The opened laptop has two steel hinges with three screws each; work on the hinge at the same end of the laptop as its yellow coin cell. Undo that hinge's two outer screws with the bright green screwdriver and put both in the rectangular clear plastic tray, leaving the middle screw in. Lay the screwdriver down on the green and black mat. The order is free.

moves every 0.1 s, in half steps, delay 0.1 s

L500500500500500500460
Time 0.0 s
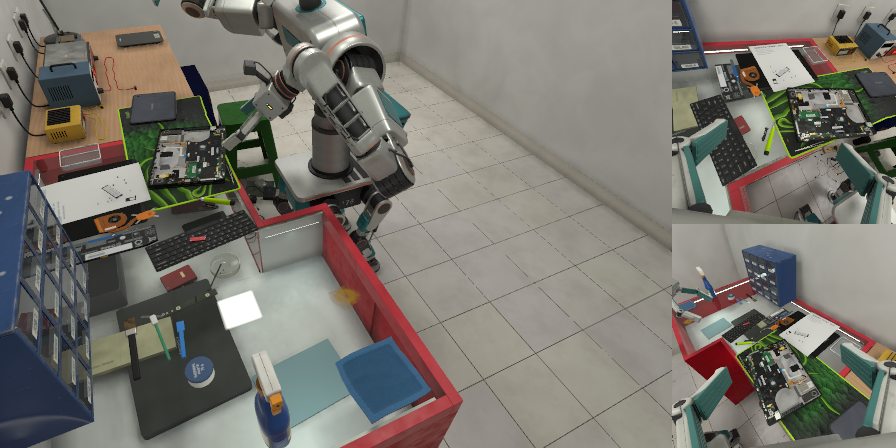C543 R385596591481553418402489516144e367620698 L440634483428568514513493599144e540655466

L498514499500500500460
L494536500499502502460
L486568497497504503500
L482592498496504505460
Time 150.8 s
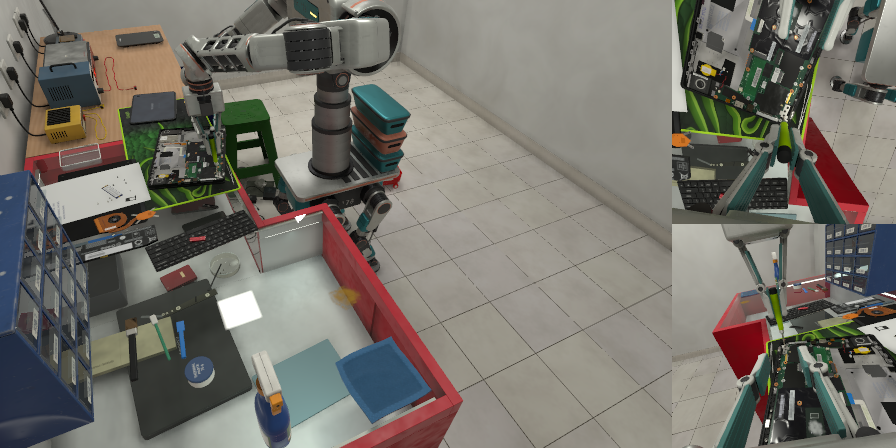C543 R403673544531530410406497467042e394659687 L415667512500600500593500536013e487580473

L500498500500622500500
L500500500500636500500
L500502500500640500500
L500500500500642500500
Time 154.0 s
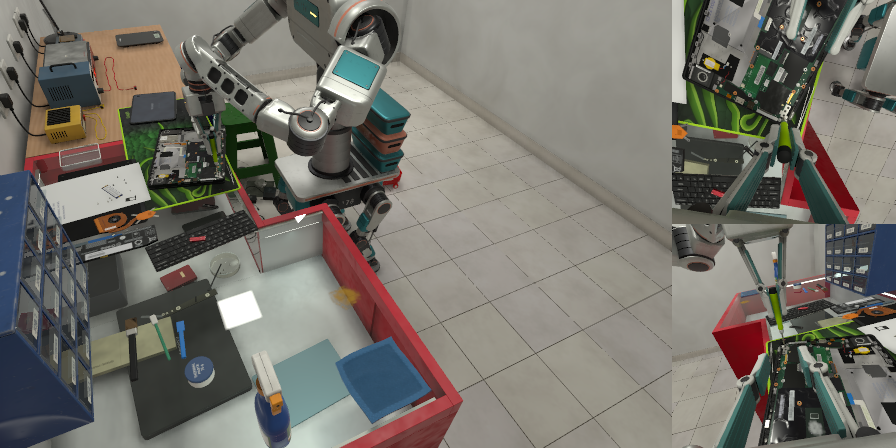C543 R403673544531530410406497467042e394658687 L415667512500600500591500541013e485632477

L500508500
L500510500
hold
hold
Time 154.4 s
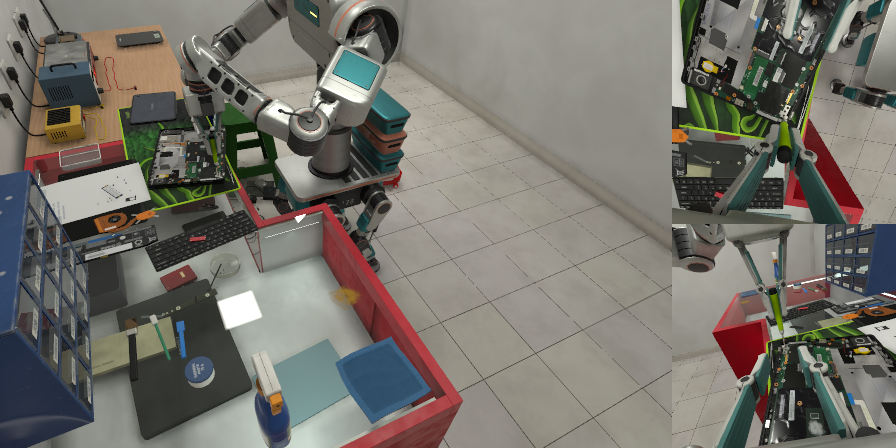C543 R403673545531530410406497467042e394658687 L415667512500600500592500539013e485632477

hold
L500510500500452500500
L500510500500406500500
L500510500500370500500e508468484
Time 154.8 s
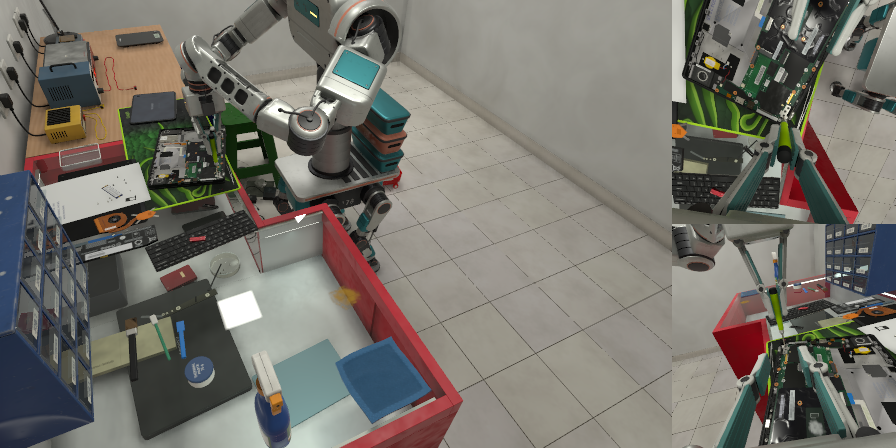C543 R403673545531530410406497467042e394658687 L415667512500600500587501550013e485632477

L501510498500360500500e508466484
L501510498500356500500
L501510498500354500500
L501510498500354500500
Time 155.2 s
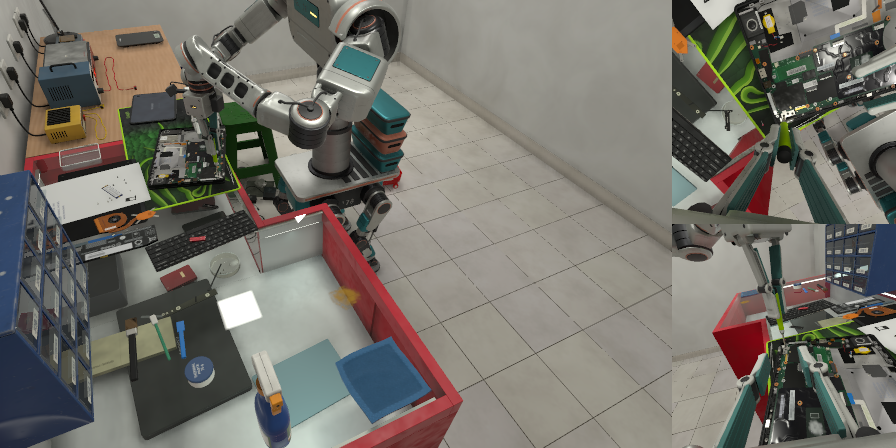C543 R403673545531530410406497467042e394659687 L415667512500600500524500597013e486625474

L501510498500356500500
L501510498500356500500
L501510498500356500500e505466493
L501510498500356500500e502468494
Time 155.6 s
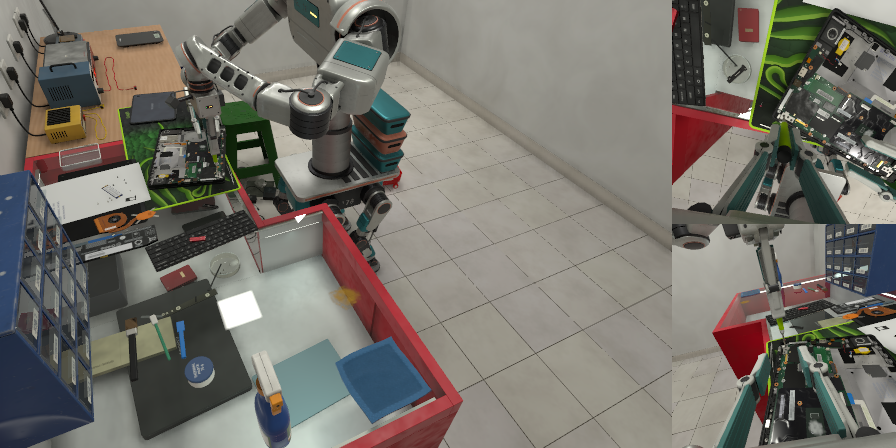C543 R403673545531530410406497467042e394658687 L415667512499600500444500583013e487617471

L501512498500356500500e501470496
L501512498500356500500
L501512498501356498500
L501512498501356498500
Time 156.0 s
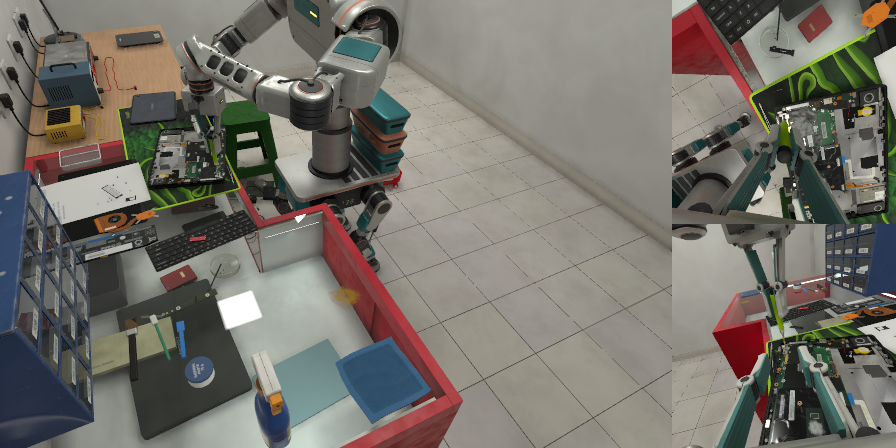C543 R403673545531530410406497467042e394658687 L415667512499600500401499514013e488610470

L501512498500356500500
L501512498500356500500
L503512499500356500500
L501512498500356500500
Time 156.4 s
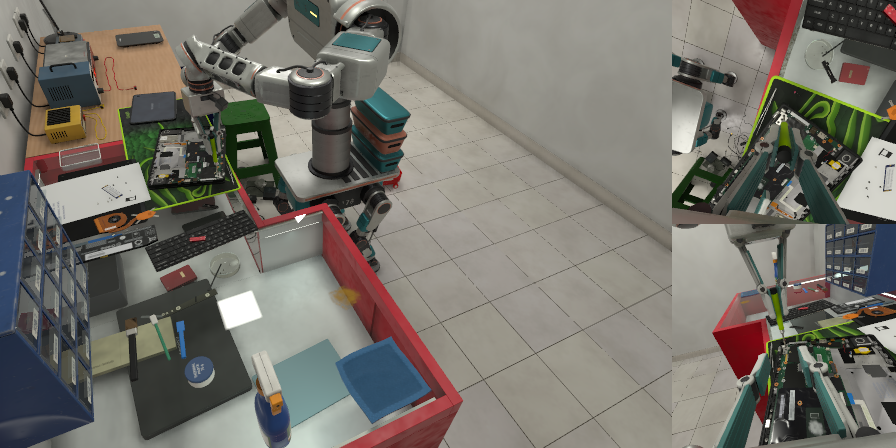C543 R403673545531530410406497467042e394658687 L415667512499600500424499436013e488604470

L501512498500356500500
L501512498500356500500
L501512498502356501500
L501512498502356501500
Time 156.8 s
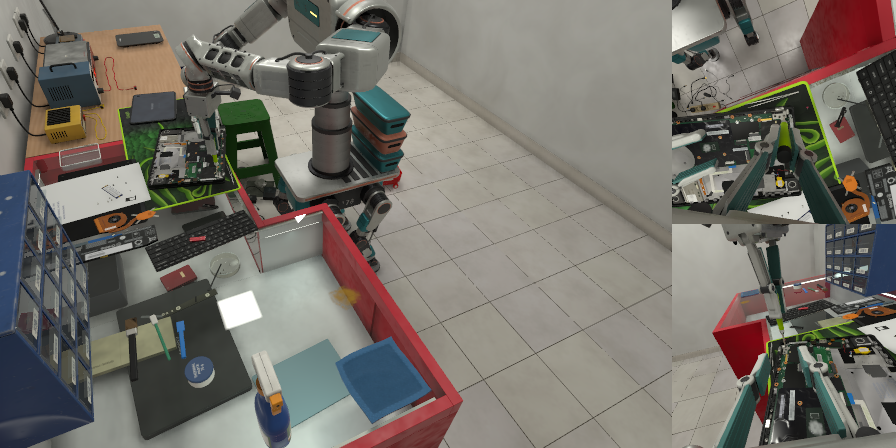C543 R403673545531530410406497467042e394658687 L415667512499600499497499400013e488597470

L503512499502356501500
L503512499500356500500
L503512499500354500500
L501512498503354499500
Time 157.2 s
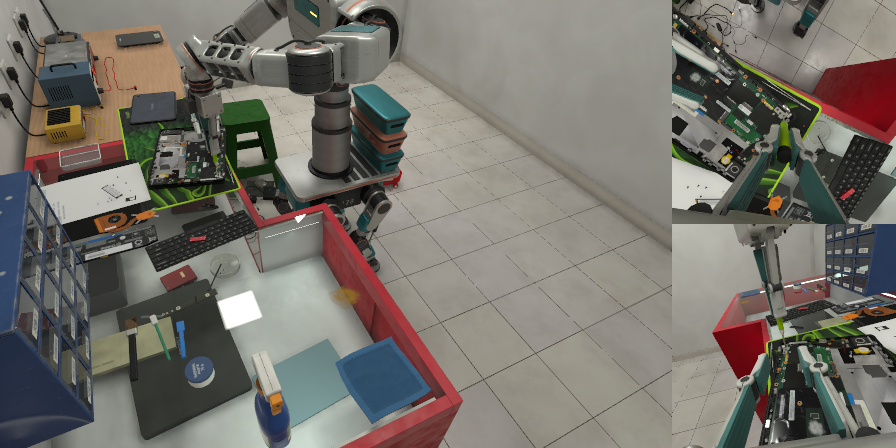C543 R403673545531530410406497467042e394658687 L415667512499600499572500431013e488590471

L501512498502356501500
L501512498502356501500
L503510499500364500500
L503504499500402500500
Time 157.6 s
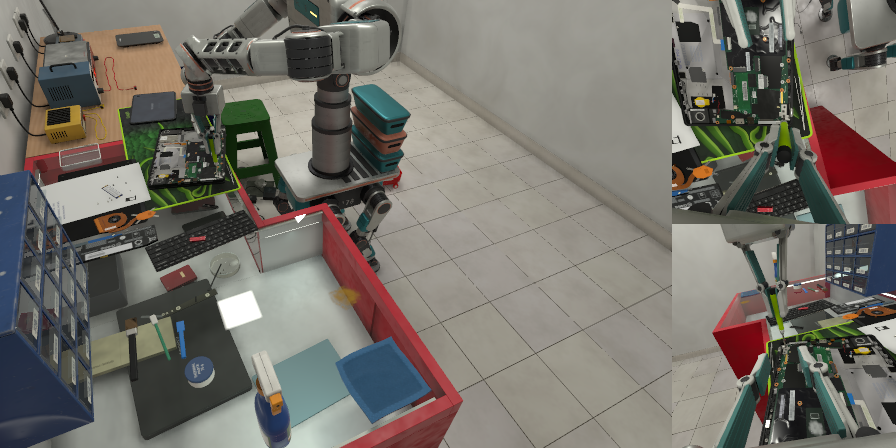C543 R403673545531530410406497467042e394658687 L415667512500600500600500507013e487584472

L503498499500454500500
L500496500500528500500
L499496502500586500500
L499498504500622500500
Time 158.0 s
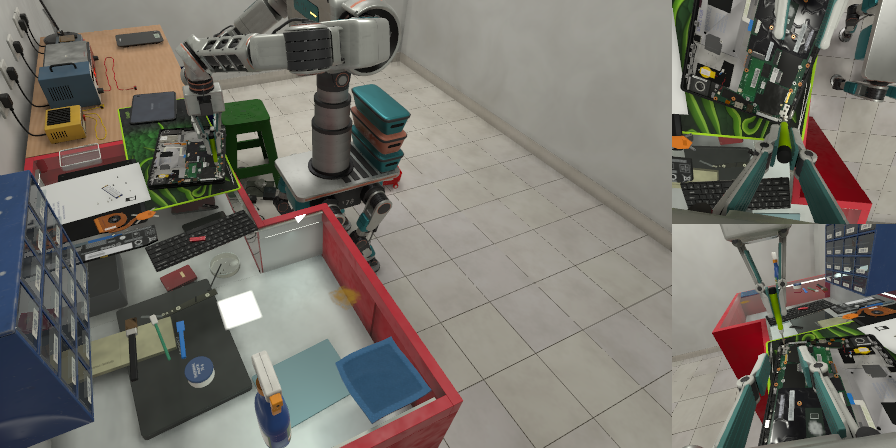C543 R403673544531530410406497467042e394658687 L415666512500600500597501525013e487580473

L499502504500636500500
L499502504500640500500
L499500504498642499500
L499500502498642499500
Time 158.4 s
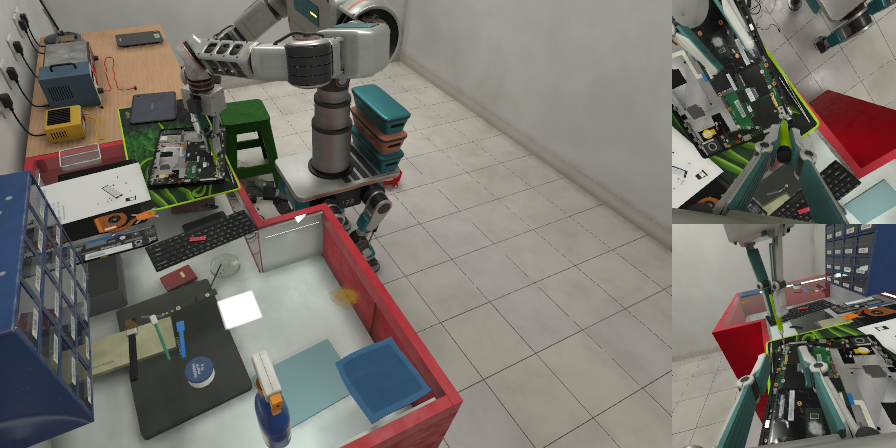C543 R403673544531530410406497467042e394658687 L415666513499600500580500440013e487588471

L501500503498642499500
L501502503501640498500
L501502504501640498500
L499500504500640500500
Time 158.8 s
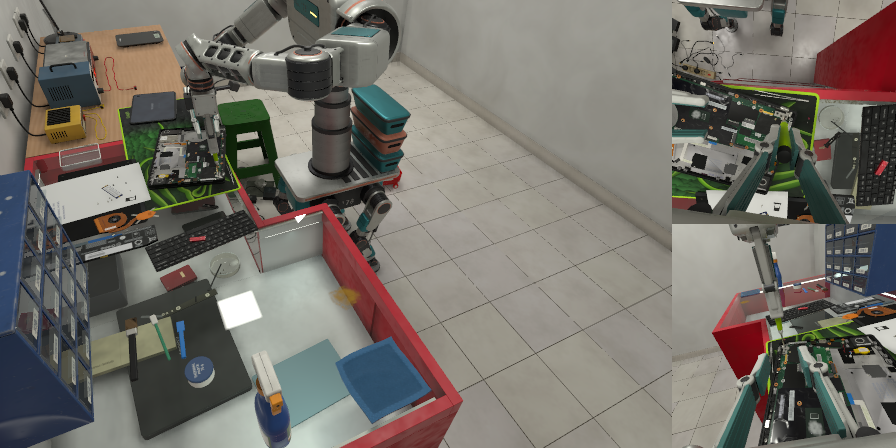C543 R403673544531530410406497467042e394658687 L415666513500600500520500402013e487593470

L499500504500642500500
L499500504500642500500
L499502504498642499500
L499502504498642499500
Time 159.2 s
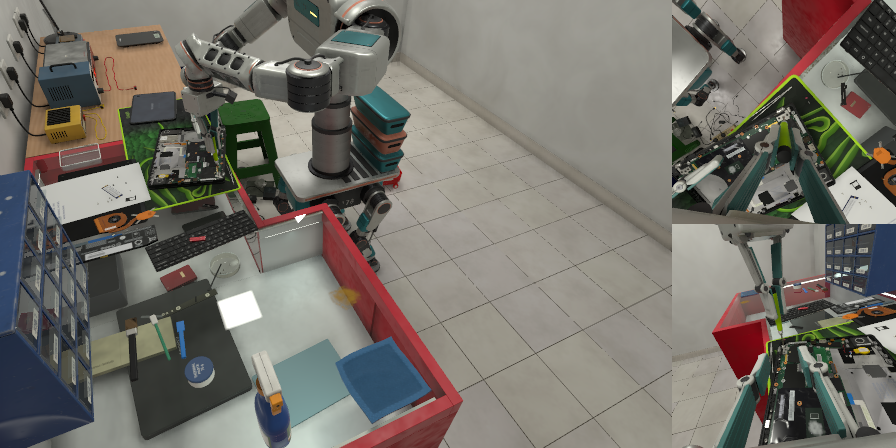C543 R403673544531530410406497467042e394658687 L415666514500600500440500420013e487600470

L501500504500642500500
L501500504500640500500
L501500504500640500500
L499500504500642500500
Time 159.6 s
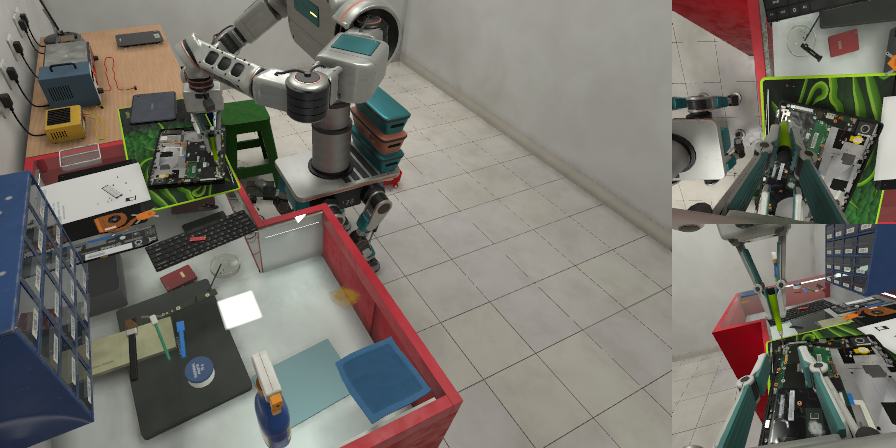C543 R403673544531530410406497467042e394658687 L415666514500600500400500491013e487606470

L499500502500642500500
L499500502500642500500
L501502503500640500500e495548509
L501502504500642500500
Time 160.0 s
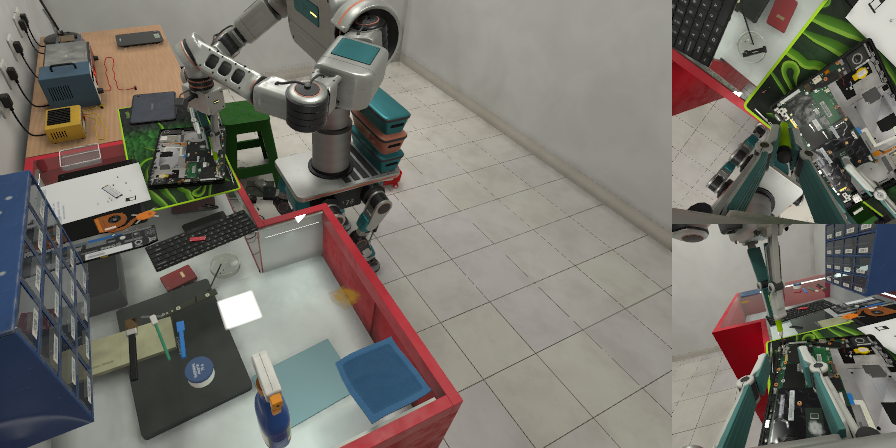C543 R403673544531530410406497467042e394658687 L415666515500600500427500568013e486612471

L501502504500642500500
L499500504499642502500
L499500502499640502500
L499500504498640499500e491548518
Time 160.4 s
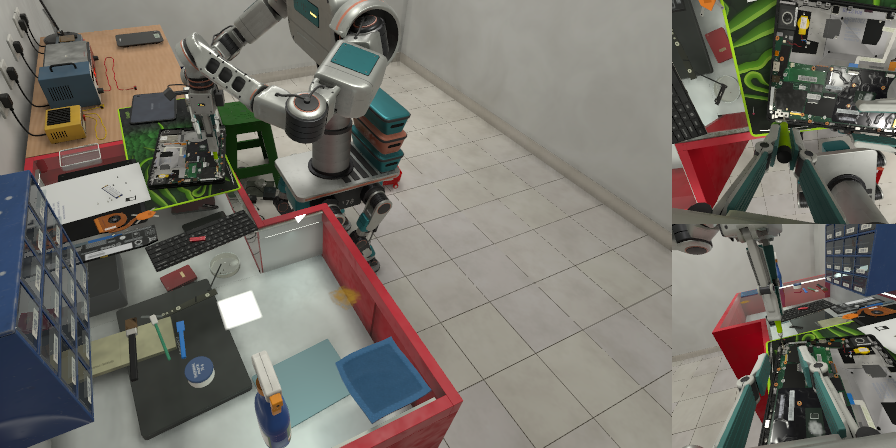C543 R403673544531530410406497467042e394658687 L415666515500600500501500600013e485620473

L499500504498640499500
L499500504498642499500
L499502502500634500500
L499502502500596500500
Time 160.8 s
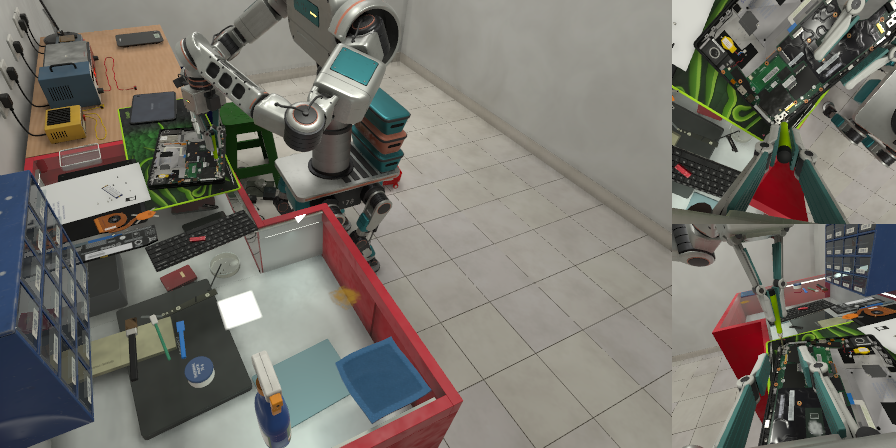C543 R403673544531530410406497467042e394658687 L414666516500600500575500566013e484628476

L499506502
L500506500e500502500
L500508500e503496497
L501508498
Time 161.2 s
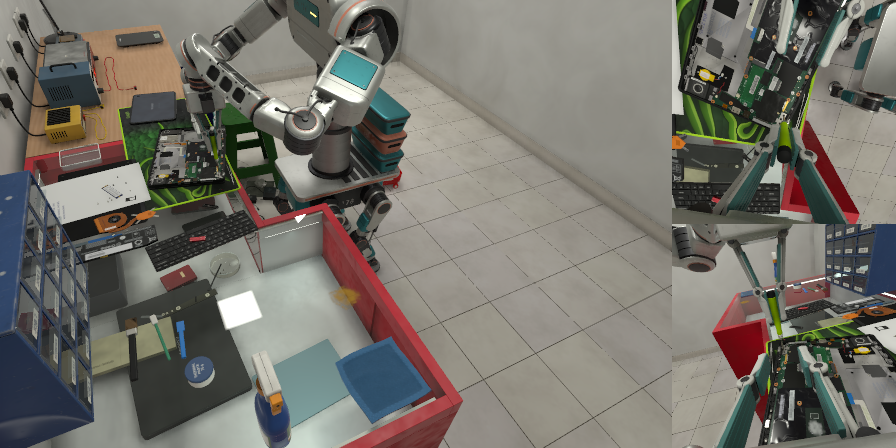C543 R403673544531530410406497467042e394658687 L414667516500600500592500539013e483632478

L500510500
hold
hold
hold
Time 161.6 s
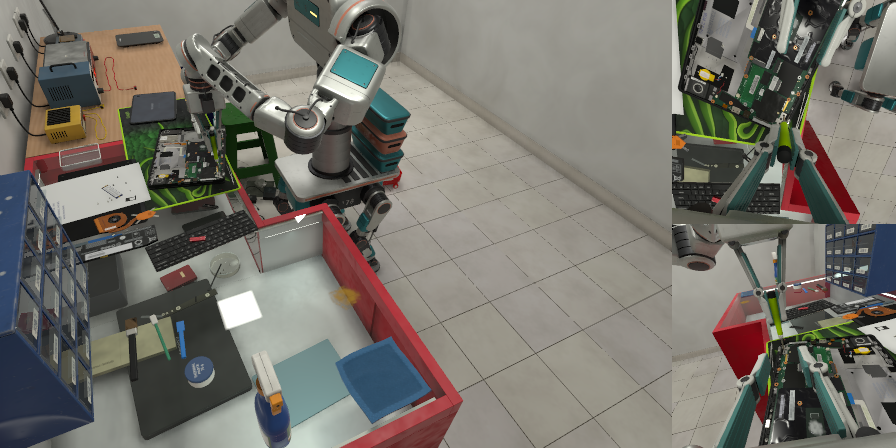C543 R403673545531530410406497467042e394658687 L414667516500600500592500539013e483631478

L500510500500500500500
hold
hold
hold
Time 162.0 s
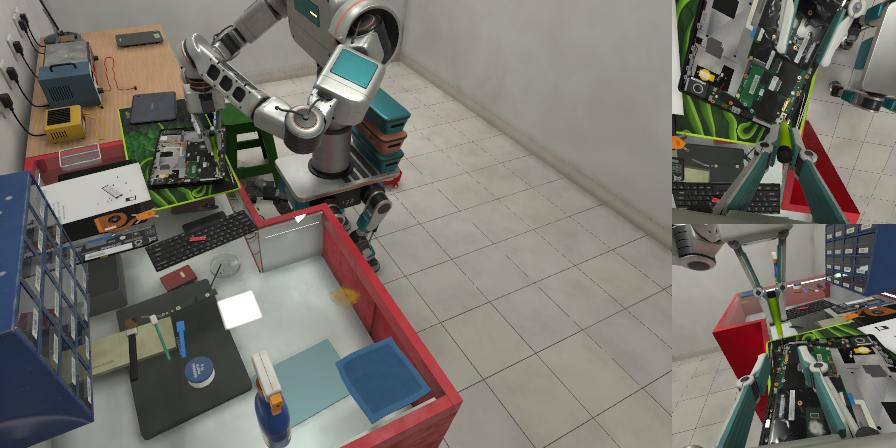C543 R403673545531530410406497467042e394658687 L414667516500600500592500539013e483631478

hold
hold
hold
hold
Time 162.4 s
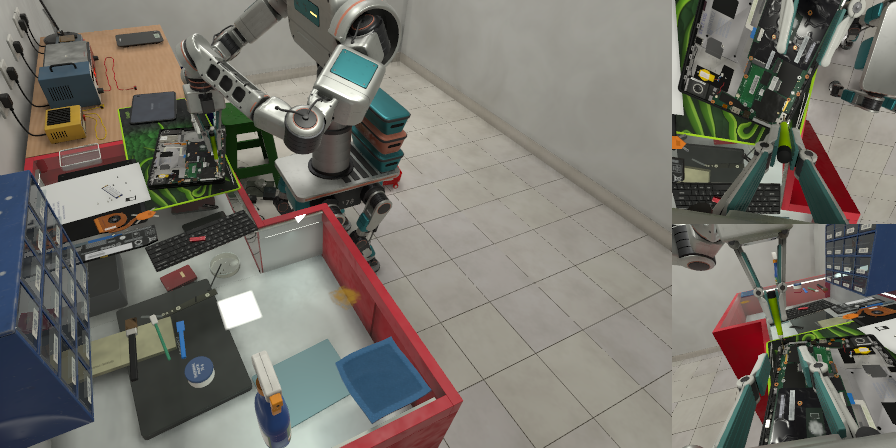C543 R403673545531530410406497467042e394658687 L414667516500600500592500539013e483631478

hold
hold
hold
hold
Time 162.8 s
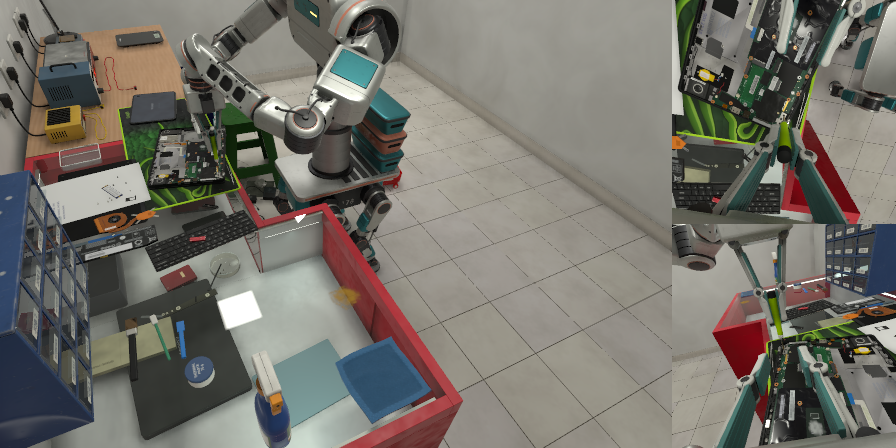C543 R403673545531530410406497467042e394658687 L414667516500600500592500539013e483631478

hold
L500510500500452500500
L500510500500406500500
L500510500500370500500
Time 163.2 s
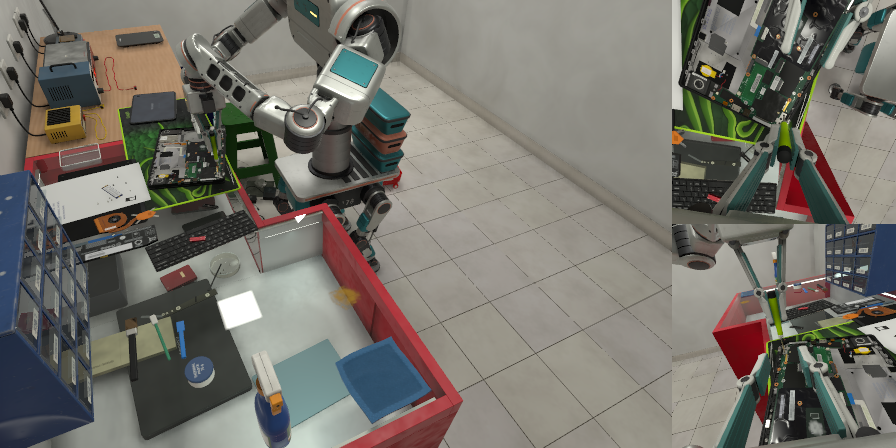C543 R403673545531530410406497467042e394658687 L414667516500600500586500550013e483631477

L501510498500360500500e508462484
L501510498500356500500e508464484
L501510498500356500500e507464486
L500510500500356500500e507462488
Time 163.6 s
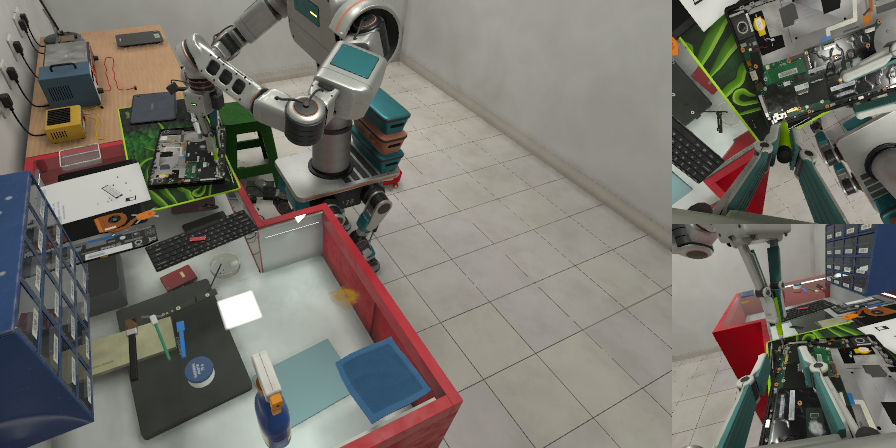C543 R403673545531530410406497467042e394658687 L414667516500600500523500597013e484623474

L500510500500356500500
L500510500500356500500
L500510500500356500500
L500510500500356500500
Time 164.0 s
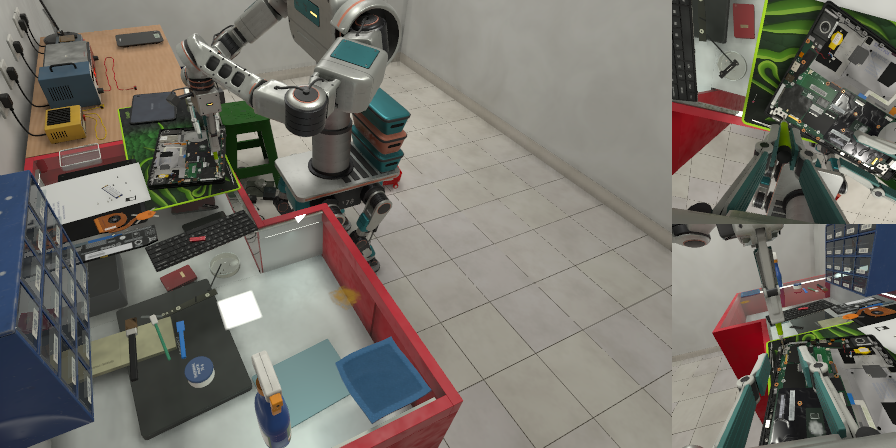C543 R403673545531530410406497467042e394658687 L414667516500600500435500576013e485614472

L501510498500356500500
L501510498500356500500
L501510498500356500500
L501510498500356500500e501470498
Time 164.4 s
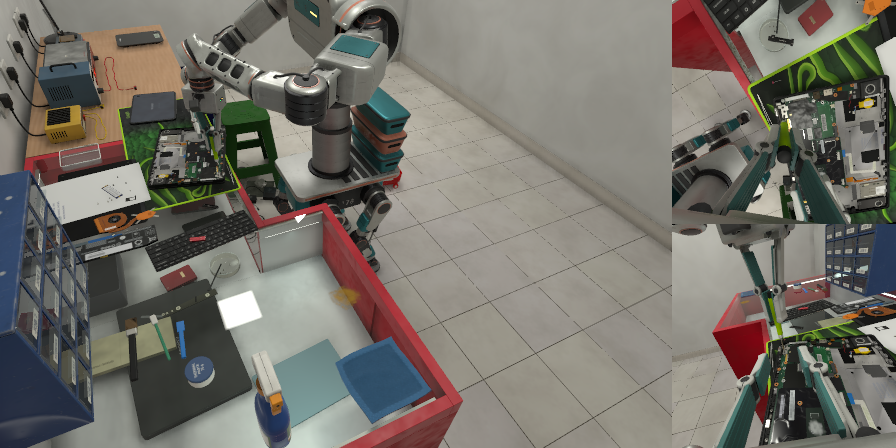C543 R403673545531530410406497467042e394658687 L414667516500600500401500513013e485608471

L501510498500356500500
L501510498500356500500
L501510498500356500500
L501510498500356500500
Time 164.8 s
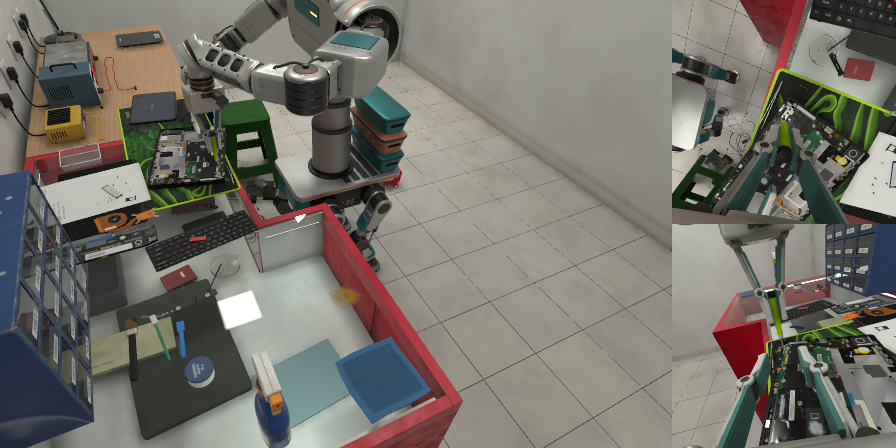C543 R403673545531530410406497467042e394658687 L414667516499600500424500435013e486602471

L501510498498356499500
L501510498501356498500
L501510498501356498500
L501510498500356500500
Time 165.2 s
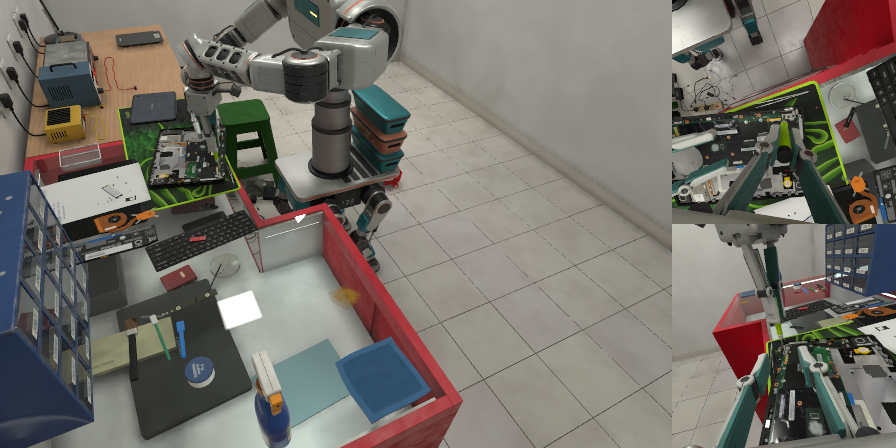C543 R403673545531530410406497467042e394658687 L414667516499600500497500400013e485595471

L501510498498356499500
L501512498498356499500
L501512498500356500500
L501512498500356500500
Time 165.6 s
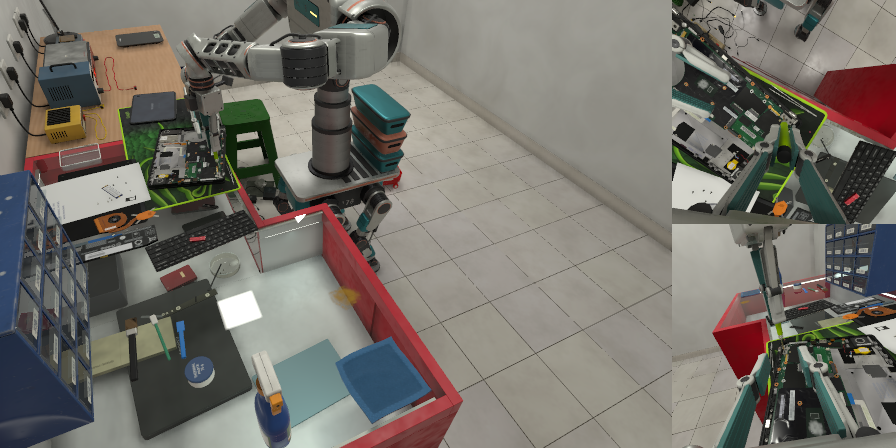C543 R403673545531530410406497467042e394658687 L414667516500600500572500431013e485588472

L501512498500358500500
L501512498500366500500
L503512499500376500500
L503508499500400500500e496454516
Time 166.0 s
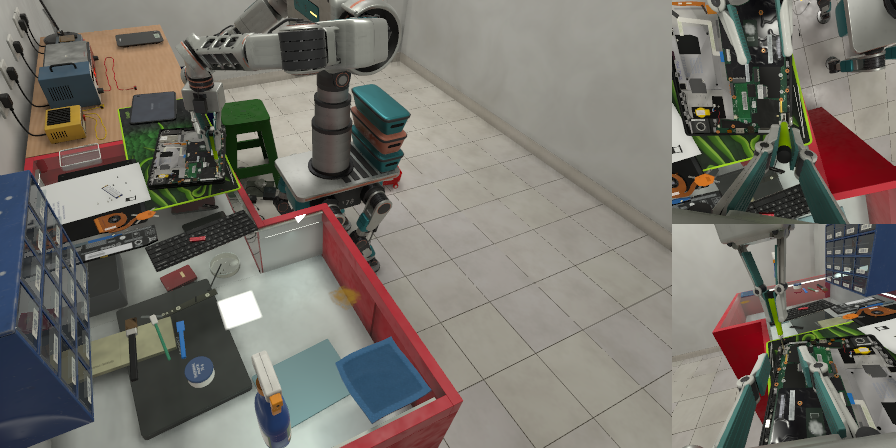C543 R403673545531530410406497467042e394658687 L414667516500600500600500504013e484581474

L503502499500438500500
L501498498500492500500
L501498498498556499500
L500498500500604500500
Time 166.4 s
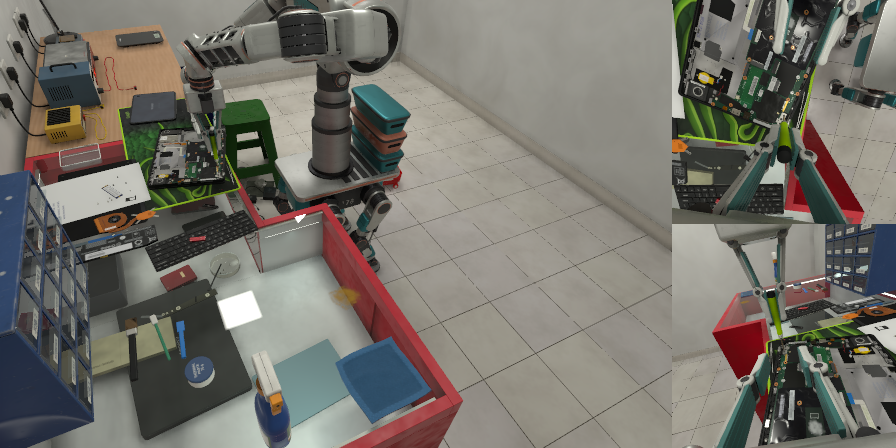C543 R403673544531530410406497467042e394658687 L414667516500600500596500527013e484576476

L500498500500630500500
L500500500500638500500
L500500500498640499500
L500500500498642499500
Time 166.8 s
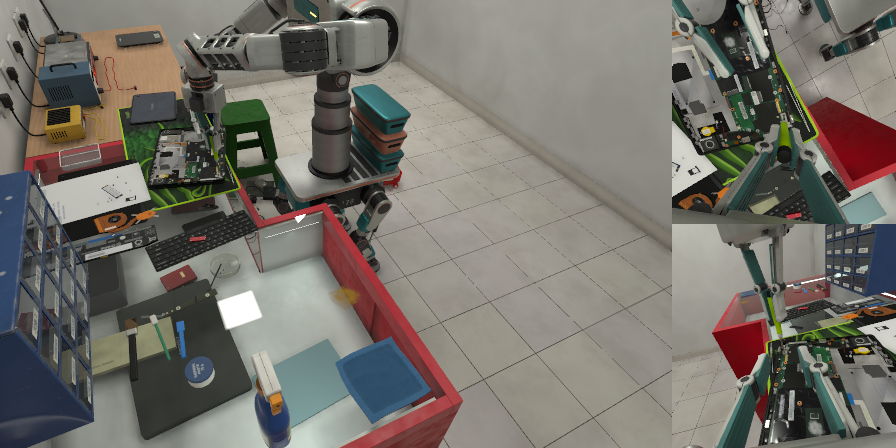C543 R403673544531530410406497467042e394658687 L414667516499600500587500451013e485583473

L499500502498642499500
L500500500501642498500
L500502500501642498500
L500502500500642500500
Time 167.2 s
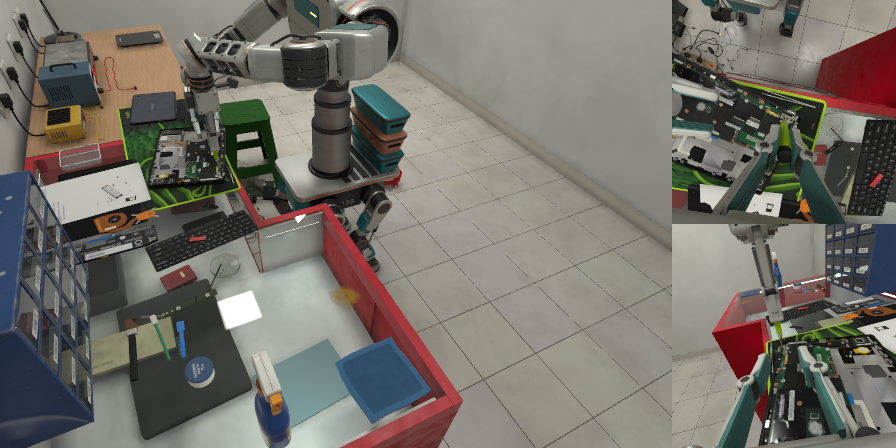C543 R403673544531530410406497467042e394658687 L414666516500600500532500405013e485588472

L500502500500640500500
L500500500498640499500
L500500500498642499500
L500500500500642500500
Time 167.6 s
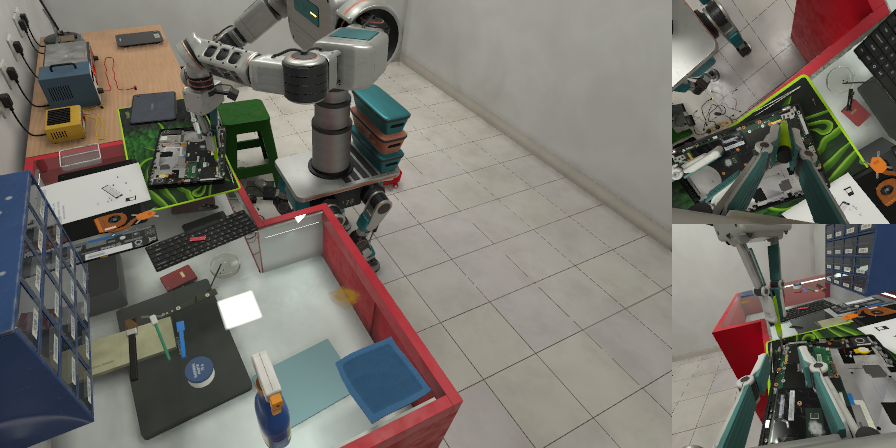C543 R403673544531530410406497467042e394658687 L414667516500600500451500413013e485595471

L500500500500642500500
L500500500500640500500
L500502500500642500500
L500502500500642500500
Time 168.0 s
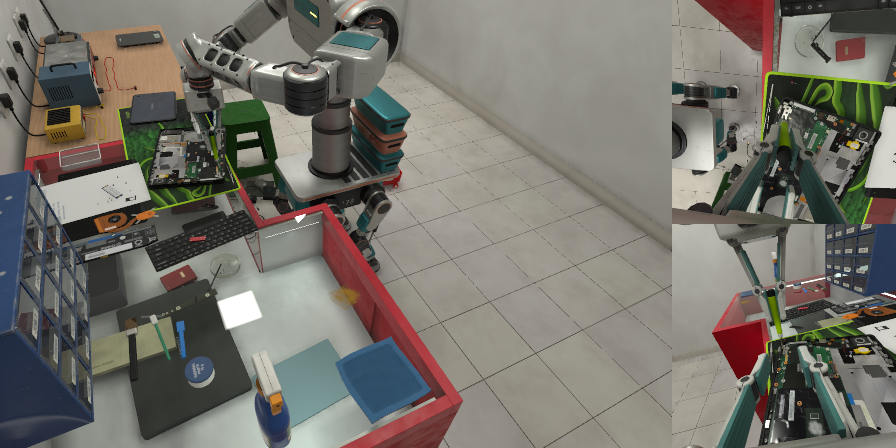C543 R403673544531530410406497467042e394658687 L414666516500600500402500478013e485602471

L500502500500642500500
L500500500500640500500
L499500502500640500500
L500500500500642500500
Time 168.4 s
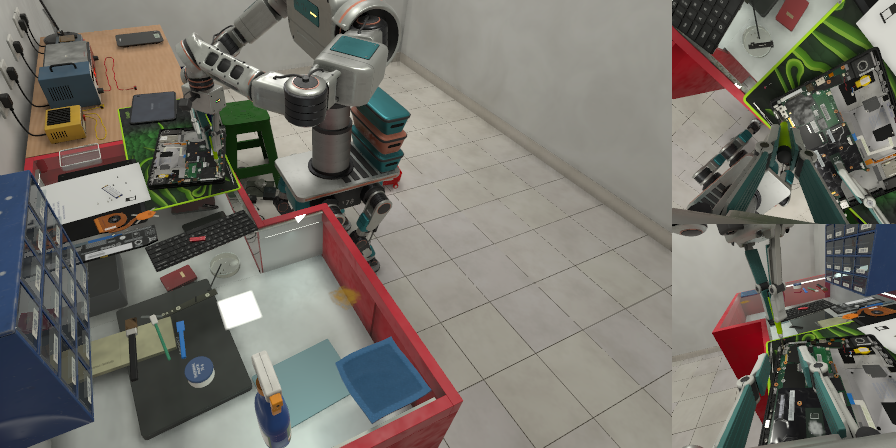C543 R403673544531530410406497467042e394658687 L414667516500600500418500558013e485609471

L500500500500642500500e497548508
L500500500499642502500
L500500500499640502500
L500500500498640499500
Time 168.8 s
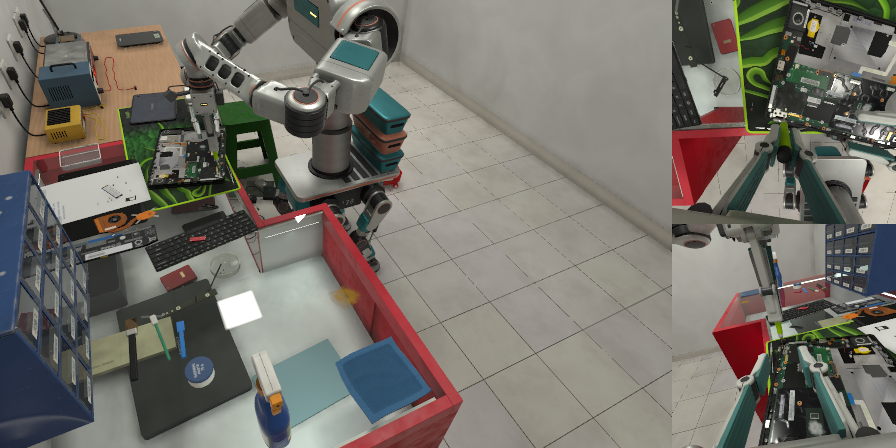C543 R403673544531530410406497467042e394658687 L414667516500600500489500599013e485616472

L500500500498642499500
L500502500498642499500
L501502498500642500500e496552518
L502502501500620500500
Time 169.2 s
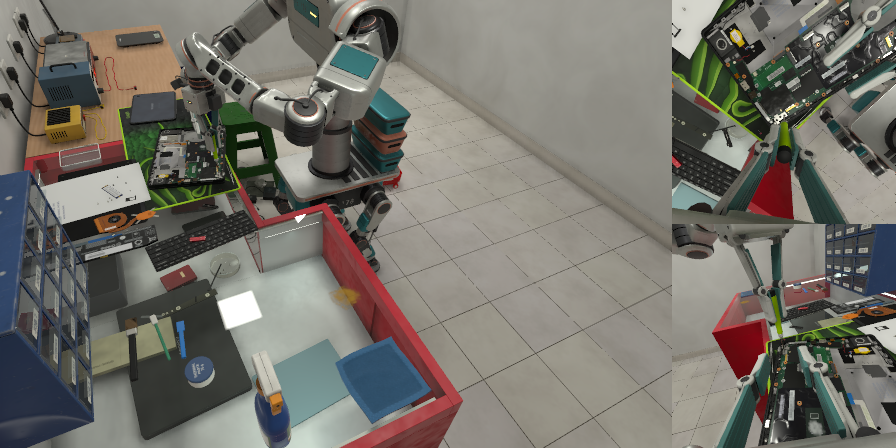C543 R403673544531530410406497467042e394658687 L414667516500600500566500575013e484623474

L500502500500576500500
L500504500
L500506500
L500508500
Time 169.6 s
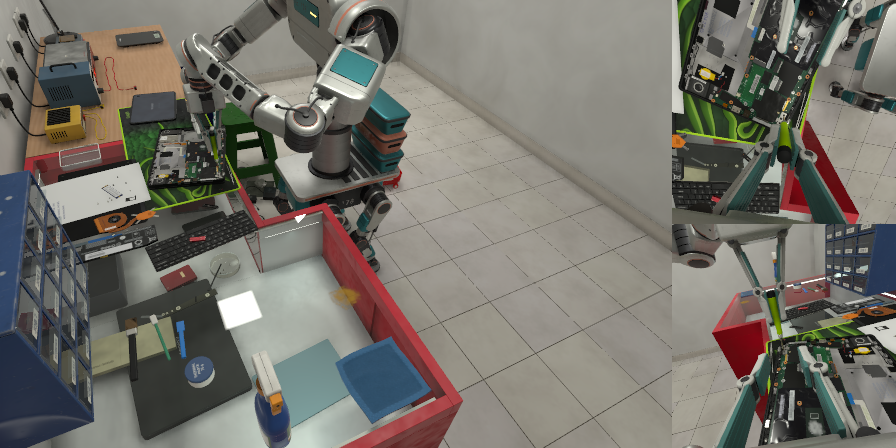C543 R403673544531530410406497467042e394658687 L414667516500600500592500540013e484629477

L500510500
hold
L500510500500500500500
hold
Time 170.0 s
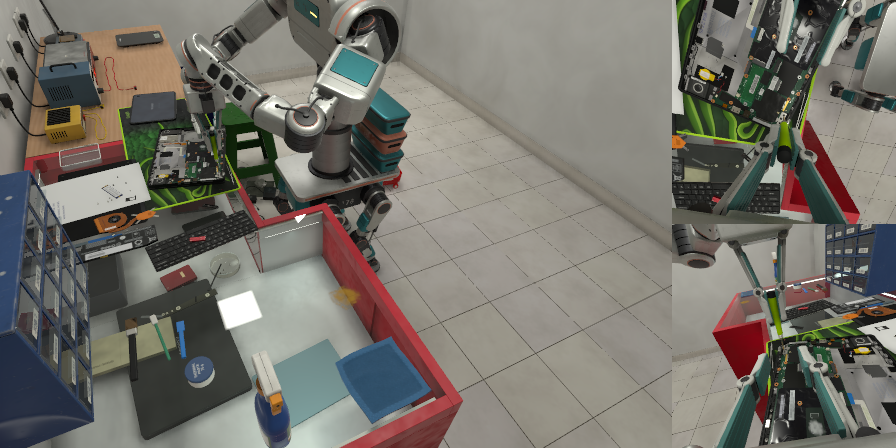C543 R403673545531530410406497467042e394658687 L414667516500600500592500539013e484630477

hold
L500510500500452500500
L500510500500406500500
L500510500500370500500e507466486
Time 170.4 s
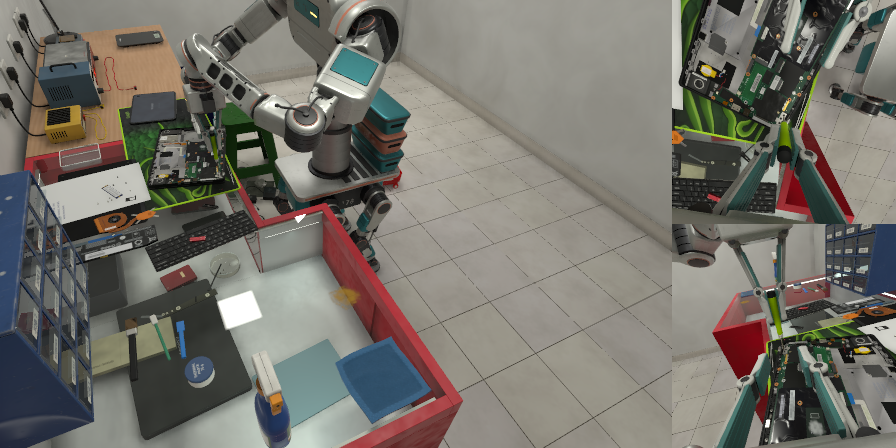C543 R403673545531530410406497467042e394658687 L414667516500600500582501558013e484627476

L500510500500360500500e507464486
L500510500500356500500e507464488
L500510500500356500500
L501510498500356500500
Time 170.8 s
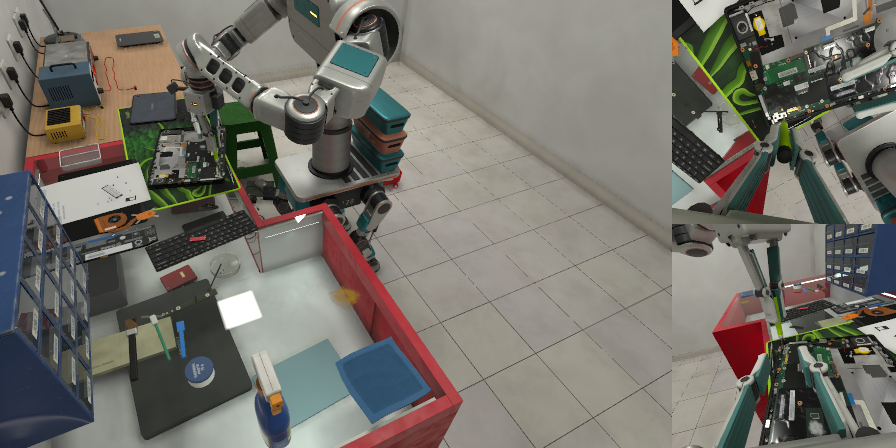C543 R403673545531530410406497467042e394658687 L414667516500600499524501597013e484622474

L501510498502356501500
L501510498500356500500
L501510498500354500500
L500510500500354500500
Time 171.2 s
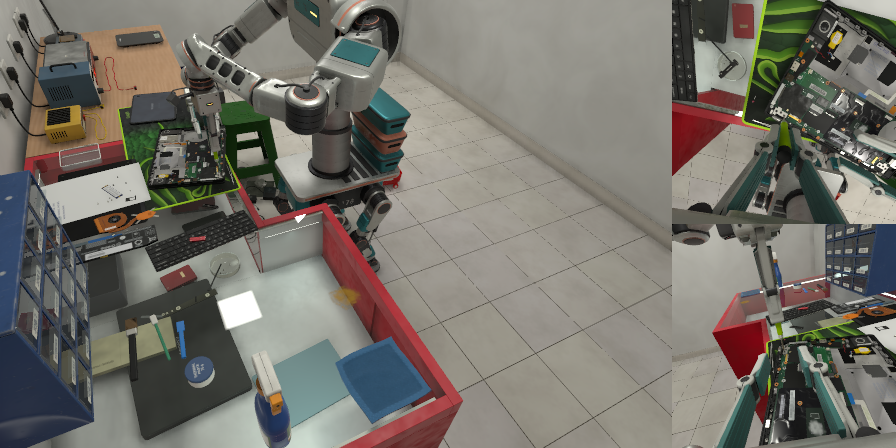C543 R403673545531530410406497467042e394658687 L414667516500600500444500583013e485614472

L501510498500354500500
L501510498500356500500e501470496
L499510497500356500500
L499510497500356500500
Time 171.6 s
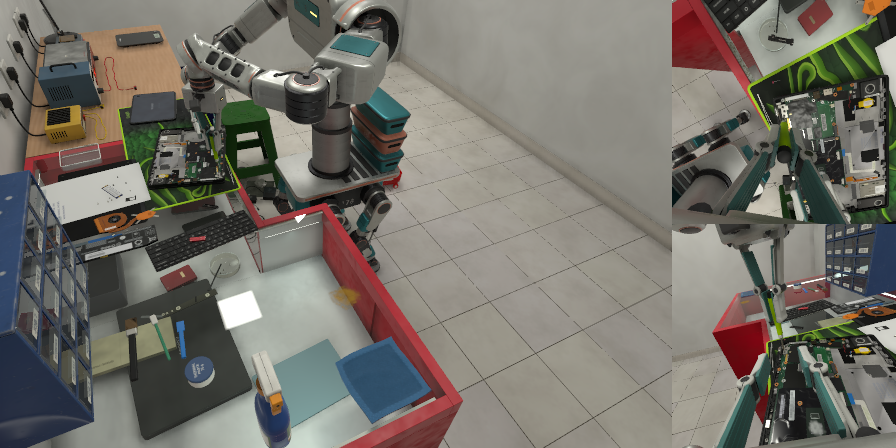C543 R403673545531530410406497467042e394658687 L414667517499600500401499513013e486607471

L501510498500356500500
L501512498500356500500
L501512498500356500500
L501512498501356498500
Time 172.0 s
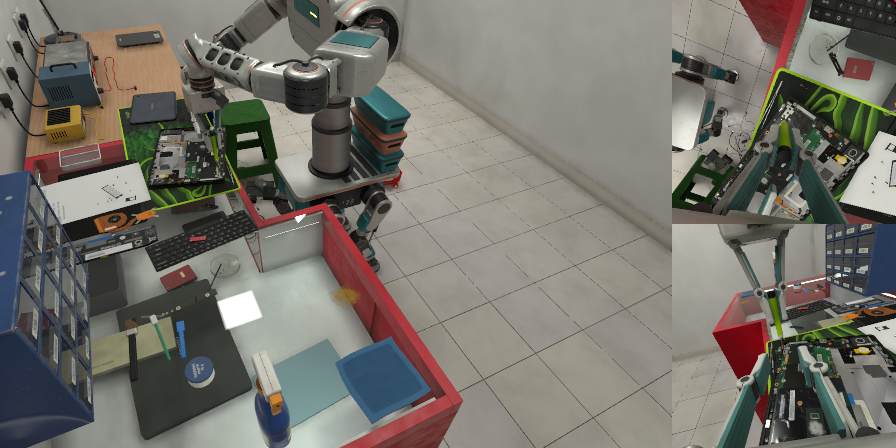C543 R403673545531530410406497467042e394658687 L414667517499600500424499436013e486601471

L501512498501356498500
L501512496501356498500
L501512498501356498500
L501512498501354498500
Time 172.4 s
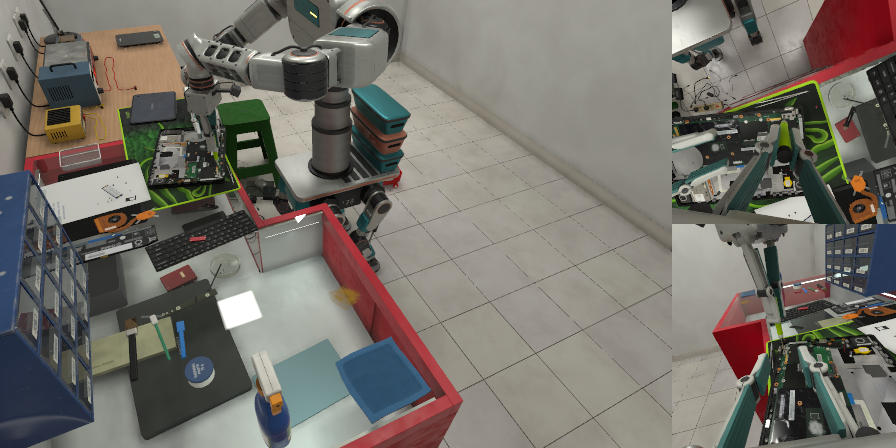C543 R403673545531530410406497467042e394658687 L414667516499600500507500400013e485592472

L503512499501354498500
L503512499500354500500
L503512499500356500500
L503512499500356500500
